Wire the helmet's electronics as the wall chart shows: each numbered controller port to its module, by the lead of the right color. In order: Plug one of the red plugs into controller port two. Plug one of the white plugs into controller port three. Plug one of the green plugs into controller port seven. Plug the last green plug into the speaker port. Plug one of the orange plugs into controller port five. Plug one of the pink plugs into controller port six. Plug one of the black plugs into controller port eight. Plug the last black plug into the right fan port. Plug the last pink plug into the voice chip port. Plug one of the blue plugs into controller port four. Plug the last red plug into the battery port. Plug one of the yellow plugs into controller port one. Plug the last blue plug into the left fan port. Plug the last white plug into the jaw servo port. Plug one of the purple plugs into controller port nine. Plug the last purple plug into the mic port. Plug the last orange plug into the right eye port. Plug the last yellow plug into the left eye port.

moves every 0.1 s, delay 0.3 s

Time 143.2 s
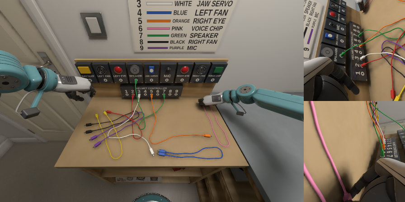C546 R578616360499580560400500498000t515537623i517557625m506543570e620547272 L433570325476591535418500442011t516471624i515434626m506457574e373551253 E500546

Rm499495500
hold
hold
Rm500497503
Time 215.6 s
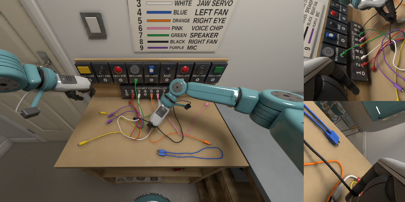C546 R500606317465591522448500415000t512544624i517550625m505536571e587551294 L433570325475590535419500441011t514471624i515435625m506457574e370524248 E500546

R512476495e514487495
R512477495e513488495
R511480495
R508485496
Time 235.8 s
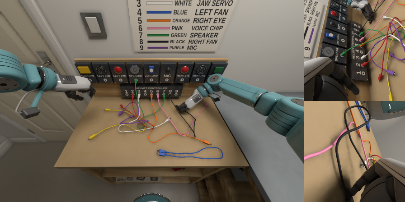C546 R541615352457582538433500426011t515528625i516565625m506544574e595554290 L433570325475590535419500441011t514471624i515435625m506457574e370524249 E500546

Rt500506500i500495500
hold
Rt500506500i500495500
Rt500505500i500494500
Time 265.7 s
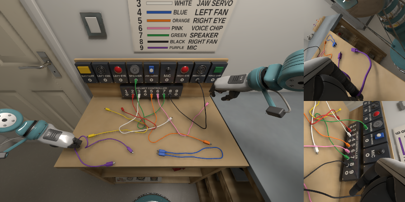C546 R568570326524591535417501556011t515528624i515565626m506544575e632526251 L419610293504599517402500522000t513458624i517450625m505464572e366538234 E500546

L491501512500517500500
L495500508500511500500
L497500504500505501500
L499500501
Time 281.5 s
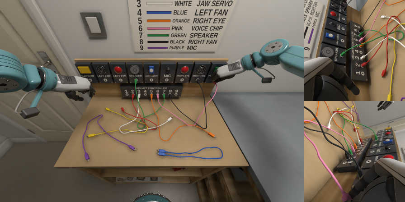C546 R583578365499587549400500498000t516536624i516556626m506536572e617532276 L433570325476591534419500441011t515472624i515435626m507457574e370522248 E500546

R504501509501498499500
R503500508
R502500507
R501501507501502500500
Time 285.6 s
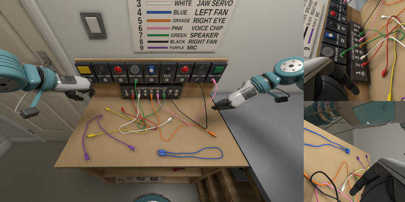C546 R569584319464584541426501432011t515528625i515566625m506543574e631535255 L433570325476591534419500441011t515472624i515435626m507457574e370522248 E500546

R480521446500469502500
R481523451500471502500
R484526457500474502500
R489526470499482502500
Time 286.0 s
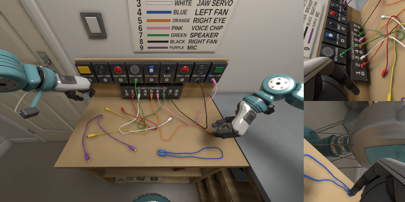C546 R560593295447582521464501407011t515528625i515566625m506543574e631538253 L433570324476591534419500441011t515472624i515435626m507457574e370522248 E500546

R495523486499492501500e496505508
R499515497
R500506500
hold
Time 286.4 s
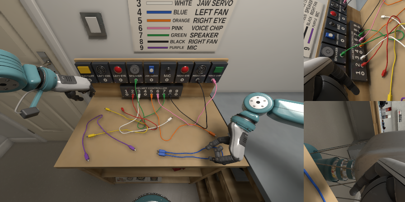C546 R555604281441581506490500400011t515528625i515566625m506543574e630541257 L433570324475591534419500441011t515472624i515435626m507457574e370522248 E500546

hold
R500510502500499500500
R500519503
R500522502
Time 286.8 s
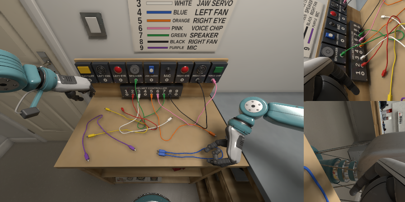C546 R555605281441581506490500400011t515528625i515566625m506543574e629542257 L433570324475591534419500441011t515472624i515435626m507457574e370522248 E500546

R500519500
R498513499
R497508500
R494504501
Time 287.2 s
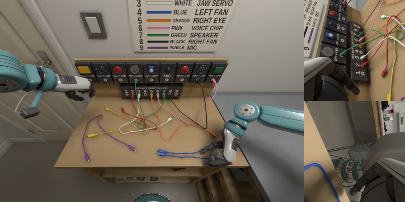C546 R555613282441581505491500400011t515528625i515566625m506543574e628545259 L433570324475591534419500441011t515472624i515435626m507457574e370522248 E500546

R489501501500499499500
R481500501500498499500
R474500502500498500500e488502519
R471500502e486502521
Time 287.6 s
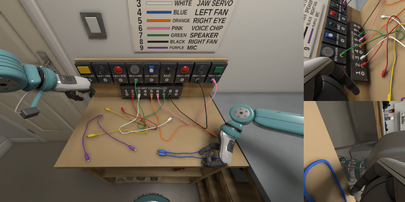C546 R552616282442581505492500400011t515528625i515566625m506543574e626546262 L433570324475591534419500441011t515472624i515435626m507457574e370522248 E500546

R470500501e485504520
R470500501e486505518
R470500501501501500500e485504517
R470500502501503500500e486504515
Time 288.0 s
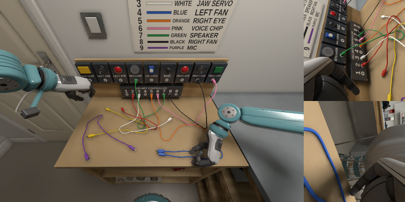C546 R540616283442581504493500400011t515528625i515566625m506543574e621547270 L433570325475591534419500441011t515472624i515435626m507457574e370522248 E500546

R470500502500505501500e486504514
R471500503500506501500
R472500504500506500500
R473500505500505500500
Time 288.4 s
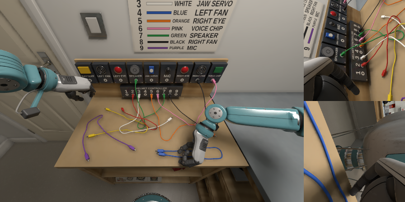C546 R527616283442581506490500401011t515528625i515566625m506543574e614549277 L433570325475591534419500441011t515472624i515435626m507457574e370522248 E500546

R476500505500503500500
R482500504500502500500
R489500502
R495500501
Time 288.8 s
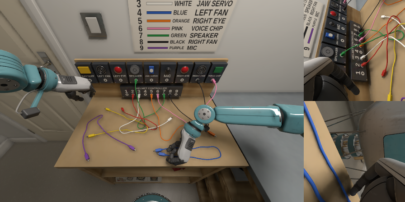C546 R515616286443581510482500402011t515528625i515566625m506543574e607551283 L433570325475591534419500441011t515472624i515435626m507457574e370522248 E500546

hold
hold
hold
Rt500506500i500496500
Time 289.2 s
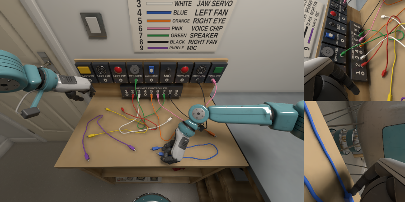C546 R513616286443581511482500402011t515528625i515566625m506543574e605552284 L433570325475591534419500441011t515472624i515435626m507457574e370522248 E500546

hold
Rt500506500i500496500
Rt500505500i500495500
Rt500505500
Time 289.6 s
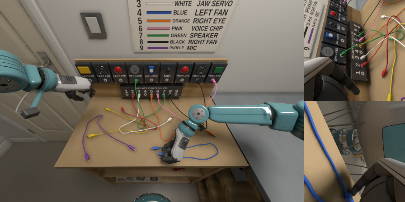C546 R513616286443581511482500402006t515532625i515563625m506543574e605552284 L433570325475591534419500441011t515472624i515435626m507457574e370522248 E500546

Rt500505500i500495500
Rt501506498i501494498
Rt502516493i503484493m500500497
Rt503526488i505475488
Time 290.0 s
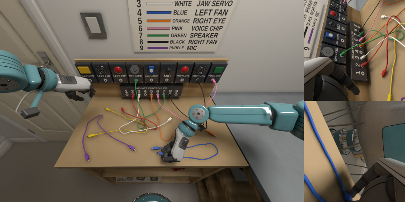C546 R513616286443581511482500402001t515536625i515560626m506543574e605552284 L433570325476591534419500441011t515472624i515435626m507457574e370522248 E500546

Rt502521491i503481492m500500497
Rt501512496i502489496m500500497
Rm500500497
Rm500500497
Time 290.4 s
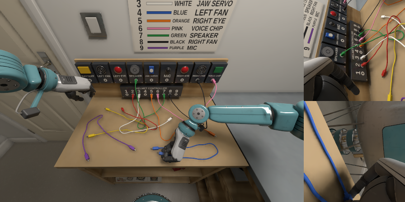C546 R513616286443581511482500402000t515537624i516559625m506543570e605552284 L433570325476591534419500441011t515472624i515435626m507457574e370522248 E500546

Rm500500497
hold
Rt502512496m499495500
Rm499496501
Rm499496502
Rm500497503
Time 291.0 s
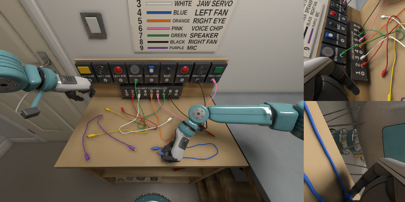C546 R513616286443581511482500402000t515537624i516559625m506542567e605552284 L433570325475591534419500441011t515472624i515435626m507457574e370522248 E500546

Rm500497503
Rt501512496m500497503
hold
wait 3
R500491500e501491502
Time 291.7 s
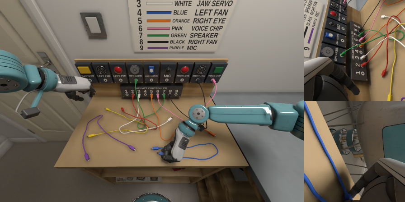C546 R513616286443581511482500402000t515537624i516559625m506535573e605552284 L433570325475591534419500441011t515472624i515435626m507457574e370522248 E500546

R500479502500502500500
R498466512500509500500 L500500500
R497460524500518501500
R495466536500527501500e510479495
R493476546501534501500e507478497
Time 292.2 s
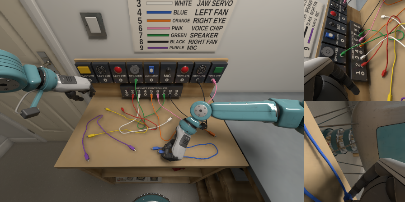C546 R513607288443581514476500403000t515537624i516559625m506535573e607547284 L433570325476591534419500441011t515472624i515435626m507457574e370522248 E500546

R492481551501538501500e500479501
R492483550501537501500e496474504
R493487541501531501500e491471507
R494490531501524501500e487468508
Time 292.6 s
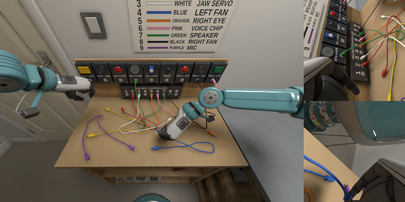C546 R510596307455580539435501424000t515537624i516559625m506535573e609538283 L433570325475591534419500441011t515472624i515435626m507457574e370522248 E500546

R495492527501520501500e482461508
R496493526501519500500e479466508
R496496524501518500500e485487507
R495500523501518500500e494514507
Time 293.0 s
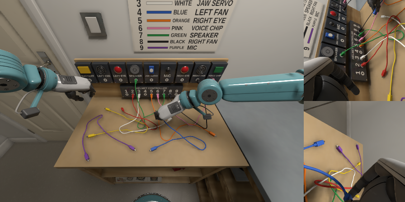C546 R508591323472580554411500455000t515537624i516559625m506535573e603524287 L433570324475591534419500441011t515472624i515435626m507457574e370522248 E500546

R496500524501519500500
R496501525501520500500
R485509527501519501500
R471521530501518501500
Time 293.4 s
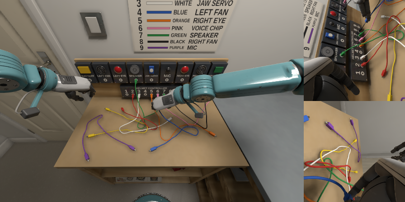C546 R506590333488579560402501480000t515537624i516559625m506535573e599525289 L433570324475591534419500441011t515472624i515435626m507457574e370522248 E500546

R464526530501512500500
R463523527
R473518520
R486515513
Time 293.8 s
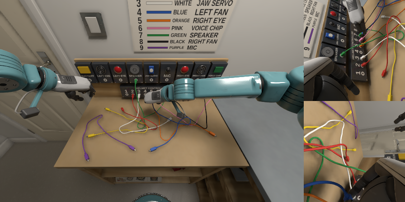C546 R495598347503579562400500504000t515537624i516559625m506535573e586538296 L433570324475591534419500441011t515472624i515435626m507457574e370522248 E500546

R495510507
hold
hold
hold
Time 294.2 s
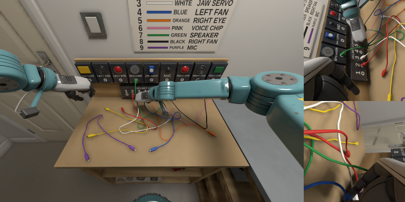C546 R489603352503578562400500504000t515537624i516559625m506535573e576542299 L433570324475591534419500441011t515472624i515435626m507457574e370522248 E500546

hold
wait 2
R501503508497501500500
R502505516495501501500e489490503
R502503518
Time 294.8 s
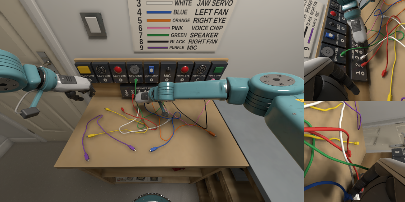C546 R489603352503578562400500504000t515537624i516559625m506535573e576543299 L433570324476591534419500441011t515472624i515435626m507457574e370522248 E500546

R500501516499501500500
R500500512
R500499510500500500500
R501500508
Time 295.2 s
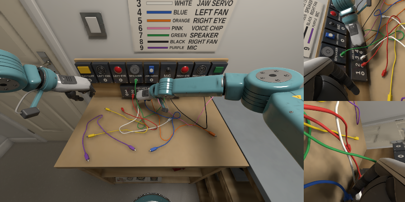C546 R490605359503581558400500506000t515537624i516559625m506535573e572540300 L433570325475591534419500441011t515472624i515435626m507457574e370522248 E500546

R502500507
hold
hold
R501500503
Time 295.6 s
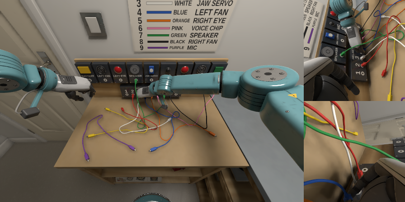C546 R490605362503581558400500505000t515537624i516559625m506535573e570539300 L433570325475591534419500441011t515472624i515435626m507457574e370522248 E500546

hold
hold
R502501504500497500500
R503501506500495500500
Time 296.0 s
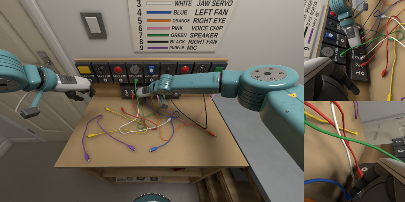C546 R490604362503581558400500505000t515537624i516559625m506535573e570539300 L433570325476591534419500441011t515472624i515435626m507457574e370522248 E500546

R503500506
R502500505501499500500
hold
hold
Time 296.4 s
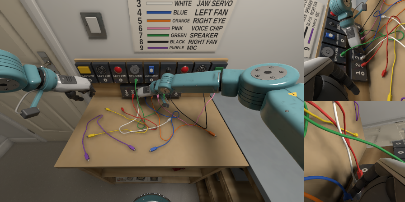C546 R490604363500581558400500500000t516537624i516559625m506535573e570538301 L433570325475591534419500441011t515472624i515435626m507457574e370522248 E500546

R502501504
R503501505500499499500
R504502507500497499500
R505501509500496500500e500502500
R504501508500497500500e499502500
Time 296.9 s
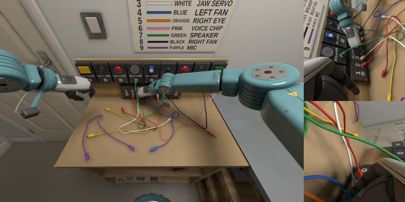C546 R490604363499581558400499500000t516537624i516559625m506535573e570538301 L433570325476591534419500441011t515472624i515435626m507457574e370522248 E500546

R502499505
hold
R501500503
R500501503501504500500
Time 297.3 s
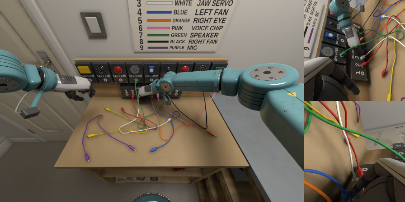C546 R491604365497581558400500495000t516538624i516559625m506535573e569538300 L433570325476591534419500441011t515472624i515435626m507457574e370522248 E500546

R499502503501506500500e495496501
R500503503
R502504503
R504503503500498500500
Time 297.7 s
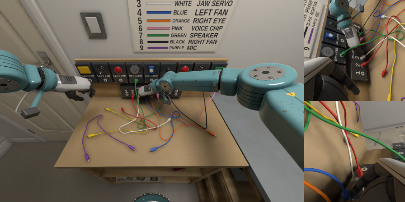C546 R490604365498581559400500498000t516538624i516559625m506535573e568537301 L433570325475591534419500441011t515472624i515435626m507457574e370522248 E500546

R504502502500496500500
R501501498500501499500e503502499
R498500495500506499500e500499500
R497500496500505500500e499499500
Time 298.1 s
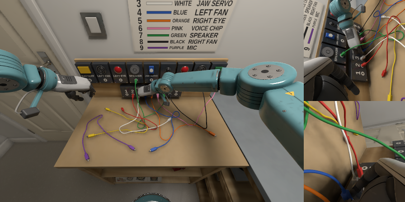C546 R490605365498581558400499497000t516538624i516559625m506535573e569538301 L433570325476591534419500442011t515472624i515435626m507457574e370522248 E500546

R498500497
hold
hold
R500500494
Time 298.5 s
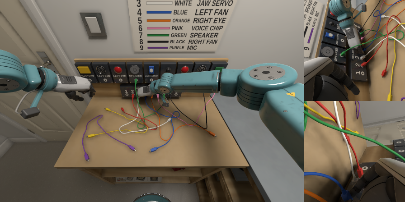C546 R490605364501581559400500502000t515538624i516559625m506535573e569538300 L433570325475591534419500441011t515472624i515435626m507457574e370522248 E500546

R500500489
R500499490498501500500
R500499494496502500500
R500499496495502500500
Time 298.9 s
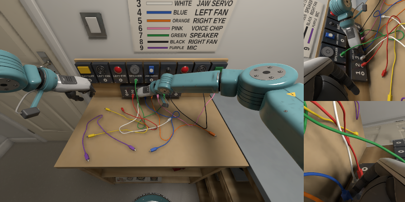C546 R490605362501581559400500502000t515538624i516559625m506535573e571538300 L433570325476591534419500441011t515472624i515435626m507457574e370522248 E500546

R500500496495501500500
hold
R499499499
hold
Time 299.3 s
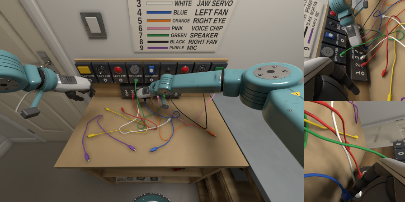C546 R490605359502585553400500504000t515538624i516559625m506535573e571537300 L433570325476591534419500441011t515472624i515435626m507457574e370522248 E500546

hold
R500500500
hold
hold
